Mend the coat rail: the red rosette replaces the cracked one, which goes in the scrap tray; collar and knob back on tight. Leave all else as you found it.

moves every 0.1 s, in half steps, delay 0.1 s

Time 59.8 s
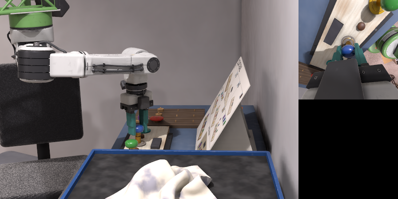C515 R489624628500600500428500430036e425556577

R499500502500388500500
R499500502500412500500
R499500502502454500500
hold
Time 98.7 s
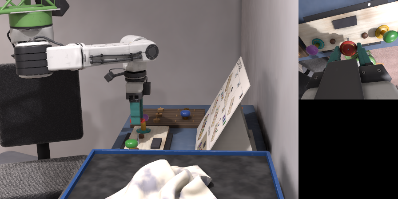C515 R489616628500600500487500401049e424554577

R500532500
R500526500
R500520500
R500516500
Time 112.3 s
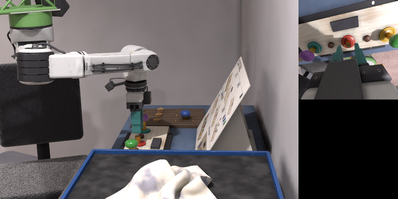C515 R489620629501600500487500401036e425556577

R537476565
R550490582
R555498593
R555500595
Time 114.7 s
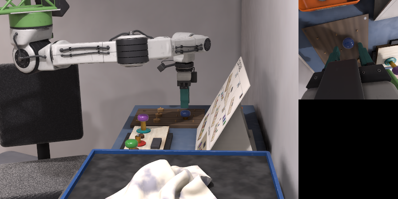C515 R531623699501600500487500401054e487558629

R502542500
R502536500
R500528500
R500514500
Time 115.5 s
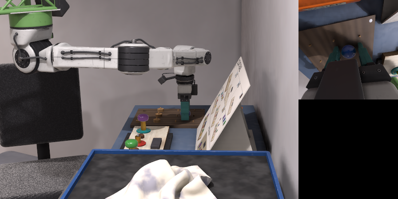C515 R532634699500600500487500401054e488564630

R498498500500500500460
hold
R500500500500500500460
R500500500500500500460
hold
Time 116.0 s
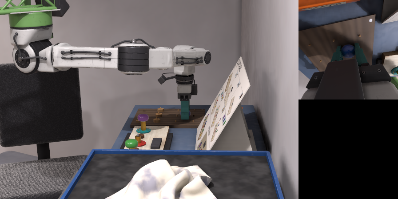C515 R532634699500600500487500401036e488564630

hold
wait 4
R500482500
R500464500
R500438498
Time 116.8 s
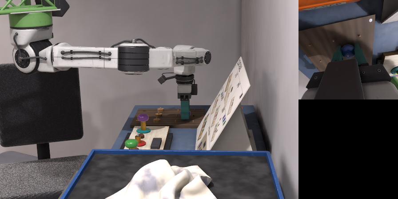C515 R532633699500600500487500401036e488563630

R497424495
R490422484
R481432468
R470454446500496502500
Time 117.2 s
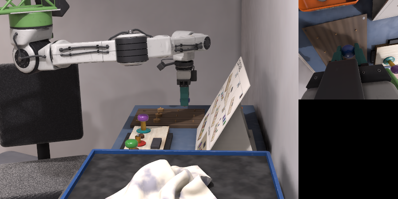C515 R531619697501600500487500401036e486556628

R456476427500492502500
R449492414500492500500
R446496411500492500500e441506416
R444500409500492502500e436506419
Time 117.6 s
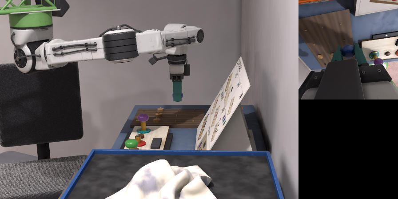C515 R522613683501600500491500400036e478551614

R444502409500492502500e428504419
R443500407498492500500
R445500407498492500500
R446500409500492502500
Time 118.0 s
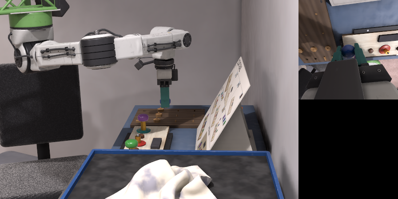C515 R511613665501600500497500400036e463552597

R446500409500492502500
R446500409500492500500
R446500411498492500500
R450500418499494502500
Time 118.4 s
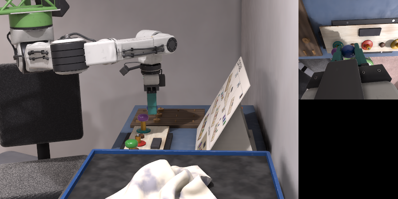C515 R499613645501600501503501400036e443553584

R457500428500494502500
R468500446500496500500
R478500464
R490500484
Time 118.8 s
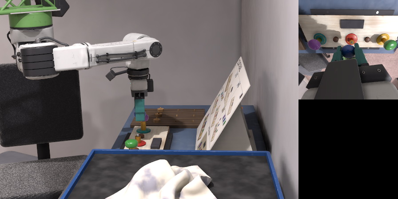C515 R490613630500600501507501400036e426554577

R497500495
hold
hold
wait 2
R500514500500498500500
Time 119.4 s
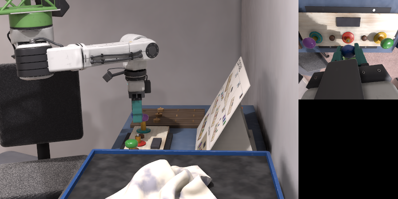C515 R489613628500600500507500400036e424554577

R500528500
R500536500
R500534500
R500528500
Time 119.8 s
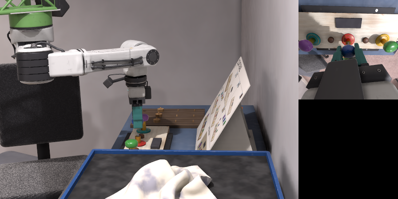C515 R489619628500600500508500400036e424557577

R500522500
R500516500
R498514500
R498508500
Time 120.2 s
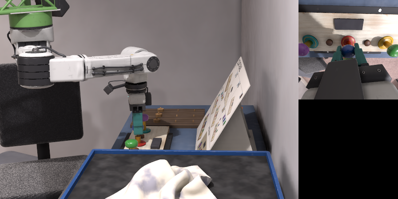C515 R489624628500600500508500400036e425560576

hold
R500502500
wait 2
R500502500500546500500
R500502500500590500500
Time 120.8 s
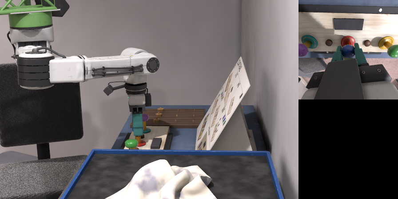C515 R489624628500600500505500400036e425560576

R500502500500610500500
R500502500500612500500
R500502500500612500500
R500502500500612500500
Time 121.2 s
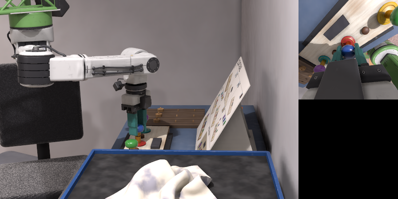C515 R489624628500600500434500425036e425559577

R500502500500614500500
R500502500500614500500e500504500
R500502500500612500500
R500502500502612500500
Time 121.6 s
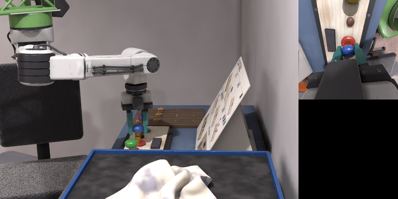C515 R489624628500600500400500495036e425558577

R500502500500612500500
R500502500500614500500
R500502500500614500500
R500502500500612500500
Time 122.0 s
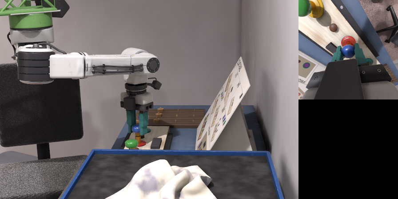C515 R489624628500600500427500568036e425557577

R500502500500612500500
R500502500500614500500e497500497
R498502500500614500500
R498502500500612500500
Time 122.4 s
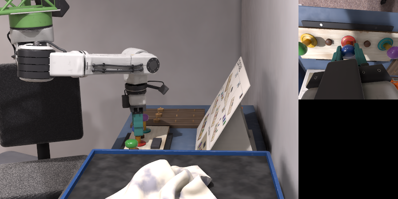C515 R489624628500600500498500600036e425556577

R498502500500612500500
R498502500500612500500
R500502500500612500500
R500502500500612500500
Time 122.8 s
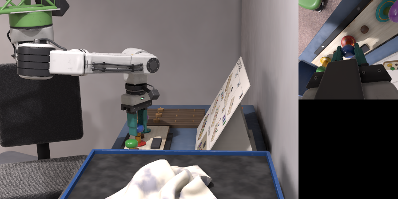C515 R489624628500600500571500571036e425554577

R500502500500612500500
R500500500500612500500
R500500500500612500500
R500500500500604500500
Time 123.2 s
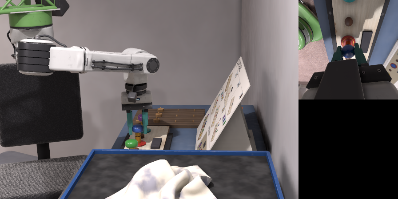C515 R489624628500600500600500498036e425552577

R500500500500566500500
R500500500500526500500
hold
hold
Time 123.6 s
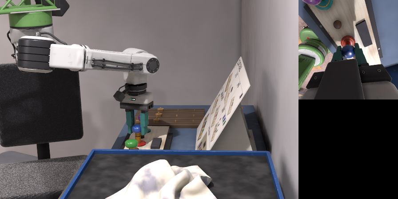C515 R489624628500600500591500460036e425550578

R500500500500500500511
hold
hold
hold
R500500500500492500500
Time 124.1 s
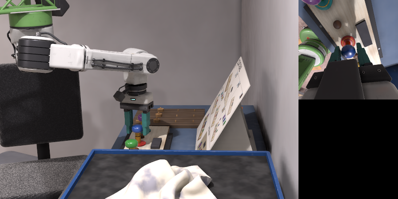C515 R489624628500600500591500459047e425550578

R500500500500456500500
R500500500500416500500e497516497
R498500500500394500500
R498500500500388500500
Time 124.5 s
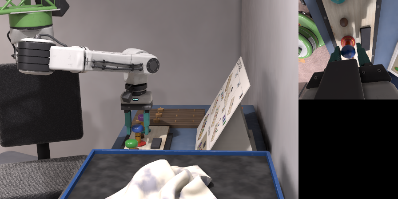C515 R489625628500600500600500498047e425551578

R500498500500388500500
R500500500500388500500
R500500500500390500500
R500500500500390500500
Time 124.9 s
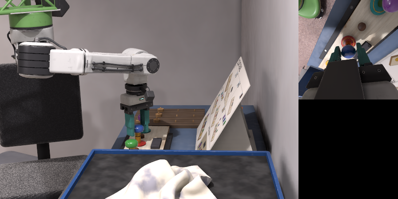C515 R489625628500600500570500571047e425553577

R500500500500388498500
R500500500500388498500
R500500500500388500500
R500500500500390500500e497514497
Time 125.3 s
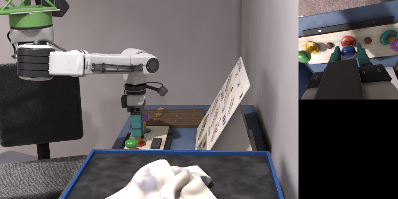C515 R489625628500600500498500600047e425555577

R500498500500390500500
R500498500500388500500
R500500500500388500500
R500500500500390500500
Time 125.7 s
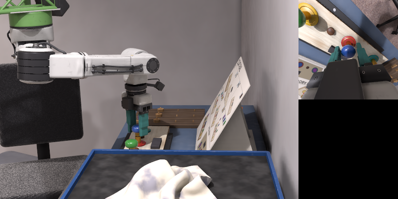C515 R489625628500600500427500568047e425557577

R500500500500390500500
R500500500500388500500e502512501
R500500500500388500500
R498500500500388500500
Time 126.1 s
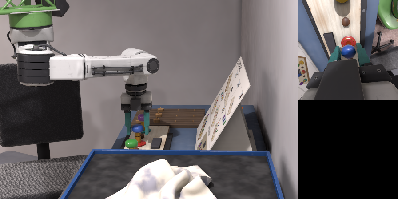C515 R489625628500600500400500495047e425558577

R500498498500390500500
R500500500500390500500
R500500500500390500500
R500498500500388500500
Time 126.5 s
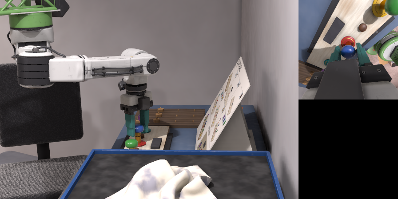C515 R489625628500600501434500425047e425559576

R500498500500388500500
R500500500500396500500
R500500500500434498500
R500500500500474500500
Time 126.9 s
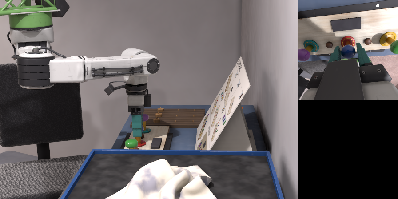C515 R489625628500600500503500400047e425560576

hold
R500500500500500500460
R498498500500500500460
R498498500500500500460
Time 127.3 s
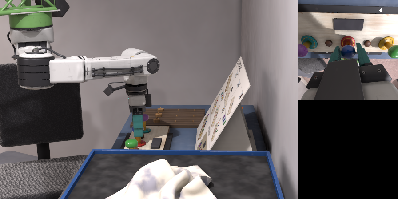C515 R489625628500600500508500400047e425560576

R500500500
hold
R500500500500500500462
hold
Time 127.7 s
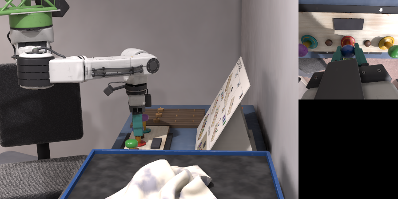C515 R489625628500600500508500400036e425560576

hold
R500500500500508500500
R500500500500546500500
R500500500500586500500
R500500500500606500500e500500500
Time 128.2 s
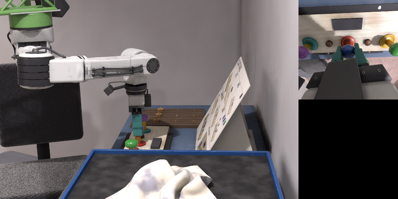C515 R489625628500600500495500400036e425560576

R500500500500610500500
R500500500500610500500
R500500500500612500500
R500500500500612500500
